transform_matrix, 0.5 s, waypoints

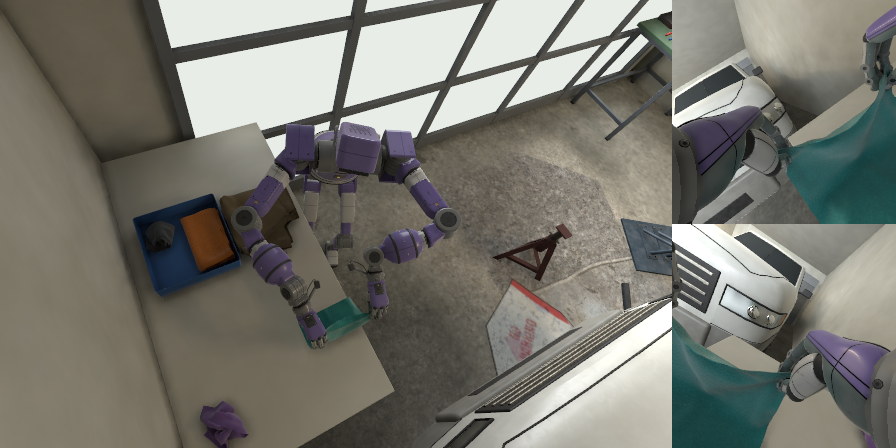R 711 -100 121, 32 24 -92, 83 39 39, 0, tips 15 44 122, 22 55 125, 4 54 124, -13 51 122. L 622 90 121, 39 1 -92, -90 -22 -38, 0, tips 16 -46 122, 21 -56 125, 4 -52 123, -13 -50 121. Base. Camera 961 -258 1469, -46 15 -87, 5 99 15
right matrix: -0.451 0.834 0.317 0.711 0.889 0.390 0.239 -0.100 0.075 0.389 -0.918 0.121; gripper: 0.000; thumb: 0.015 0.044 0.122; index: 0.022 0.055 0.125; middle: 0.004 0.054 0.124; ring: -0.013 0.051 0.122
left matrix: 0.200 -0.897 0.393 0.622 -0.976 -0.216 0.005 0.090 0.080 -0.385 -0.920 0.121; gripper: 0.000; thumb: 0.016 -0.046 0.122; index: 0.021 -0.056 0.125; middle: 0.004 -0.052 0.123; ring: -0.013 -0.050 0.121
base: 0.000 0.000 0.000

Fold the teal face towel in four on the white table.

right matrix: -0.463 0.793 0.396 0.683 0.883 0.375 0.282 -0.123 0.075 0.480 -0.874 0.090; thumb: 0.018 0.062 0.114; index: 0.020 0.041 0.119; middle: 0.004 0.050 0.123
left matrix: 0.242 -0.843 0.481 0.591 -0.967 -0.249 0.050 0.073 0.077 -0.478 -0.875 0.090; thumb: 0.018 -0.063 0.114; index: 0.020 -0.041 0.119; middle: 0.004 -0.049 0.122
